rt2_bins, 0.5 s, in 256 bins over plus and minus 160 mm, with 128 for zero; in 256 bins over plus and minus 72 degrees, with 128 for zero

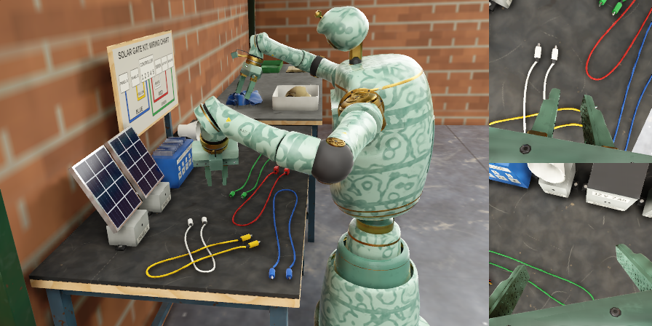R 511 -358 1080, 35 19 -92, 47 -88 0, 110. L 456 370 1010, 10 -36 -93, -97 -25 -1, 28. Base. Camera 189 1393 1465, 17 -92 -36, -98 -17 -4

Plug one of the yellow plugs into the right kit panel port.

0 128 128 128 128 128 128 0 84 142 65 131 128 40 191 128 128 128
